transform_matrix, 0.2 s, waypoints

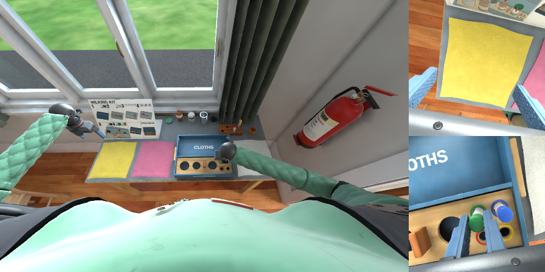R 468 -110 113, 26 1 -97, 1 -100 0, 19. L 563 665 212, 0 0 -100, 0 -100 0, 110. Base. Head 0 57. Camera 128 4 902, 54 0 -84, 0 -100 0
right matrix: 0.967 0.006 0.256 0.468 0.005 -1.000 0.006 -0.110 0.256 -0.005 -0.967 0.113; gripper: 0.019
left matrix: 1.000 0.000 -0.002 0.563 0.000 -1.000 -0.002 0.665 -0.002 0.002 -1.000 0.212; gripper: 0.110
base: 0.000 0.000 0.000
head: -0.001 0.999

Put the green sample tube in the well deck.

right matrix: 0.967 0.006 0.256 0.468 0.005 -1.000 0.006 -0.110 0.256 -0.004 -0.967 0.108; gripper: 0.014
left matrix: 1.000 0.000 -0.003 0.563 0.000 -1.000 -0.001 0.665 -0.003 0.001 -1.000 0.212
head: 0.000 0.999
